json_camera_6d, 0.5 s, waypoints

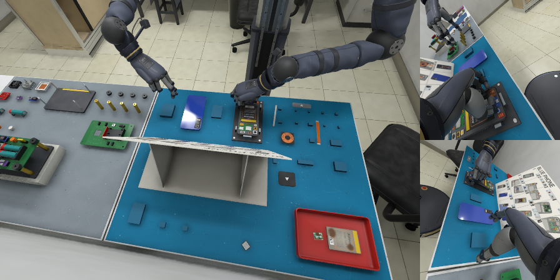R -174 -190 736, 6 49 87, 84 45 -31, 94, tips 15 -8 124, 24 101 126, 6 102 125, -10 40 66, -21 39 60. L 135 -149 790, 7 43 90, 99 11 -12, 11, tips 17 -29 106, 17 -65 108, 6 -44 74, -10 -40 66, -21 -39 59. Base. Camera 649, -5 -49 -87
{"right": {"position": [-0.174, -0.190, 0.736], "rotation": [0.545, -0.745, 0.386, 0.836, 0.449, -0.313], "gripper": 0.094, "thumb": [0.015, -0.008, 0.124], "index": [0.024, 0.101, 0.126], "middle": [0.006, 0.102, 0.125], "ring": [-0.010, 0.040, 0.066], "little": [-0.021, 0.039, 0.060]}, "left": {"position": [0.135, -0.149, 0.790], "rotation": [0.149, -0.896, 0.418, 0.987, 0.107, -0.123], "gripper": 0.011, "thumb": [0.017, -0.029, 0.106], "index": [0.017, -0.065, 0.108], "middle": [0.006, -0.044, 0.074], "ring": [-0.010, -0.040, 0.066], "little": [-0.021, -0.039, 0.059]}, "base": [0.000, 0.000, 0.000]}

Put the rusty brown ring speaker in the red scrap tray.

{"right": {"position": [-0.174, -0.189, 0.736], "rotation": [0.545, -0.745, 0.386, 0.836, 0.449, -0.314], "gripper": 0.095, "thumb": [0.015, -0.009, 0.124], "index": [0.024, 0.101, 0.126], "middle": [0.006, 0.102, 0.125], "ring": [-0.010, 0.041, 0.066], "little": [-0.021, 0.039, 0.060]}, "left": {"position": [0.134, -0.145, 0.797], "rotation": [0.149, -0.895, 0.420, 0.987, 0.108, -0.121], "gripper": 0.009, "thumb": [0.017, -0.031, 0.106], "index": [0.017, -0.062, 0.108], "middle": [0.006, -0.043, 0.073], "ring": [-0.010, -0.041, 0.065], "little": [-0.021, -0.039, 0.060]}, "base": [0.000, 0.000, -0.001]}
